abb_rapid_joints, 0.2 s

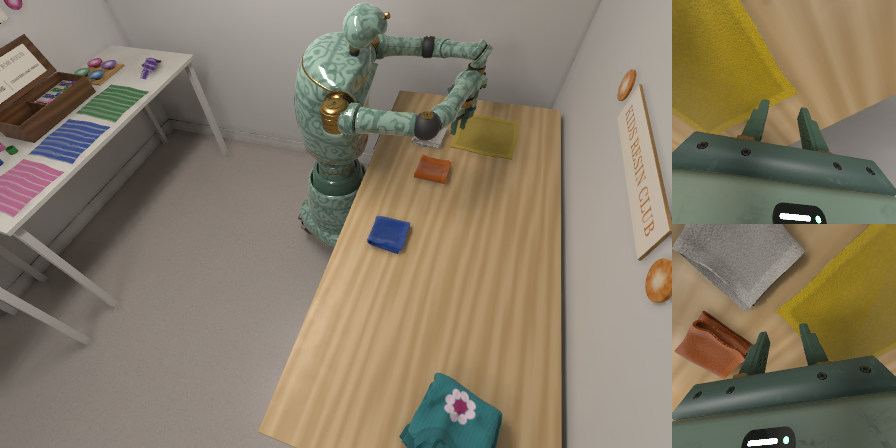R joints 104 8 -90 79 -126 111 74, 537 9 896, 0 0 -100, 62 78 0, 43. L joints 83 36 -58 90 126 -140 -42, 571 229 894, 0 0 -100, -62 78 0, 41. Torso joints 219. Base. Camera 451 -1263 1894, -22 56 -80, 96 26 -8
T_ROB_R: MoveAbsJ [104.4,7.6,-89.5,79.3,-125.5,110.6,74.5], vmax, fine, tool0;
T_ROB_R: g_MoveTo 42.5;
T_ROB_L: MoveAbsJ [83.0,36.4,-57.8,89.8,126.3,-139.7,-42.1], vmax, fine, tool0;
T_ROB_L: g_MoveTo 41.0;
Set_torso [219.3];
Set_base [0.0,0.0,0.0];

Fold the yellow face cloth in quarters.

T_ROB_R: MoveAbsJ [102.0,8.6,-88.8,81.2,-127.2,109.1,80.6], vmax, fine, tool0;
T_ROB_L: MoveAbsJ [79.9,37.4,-56.1,91.9,123.0,-138.0,-43.5], vmax, fine, tool0;
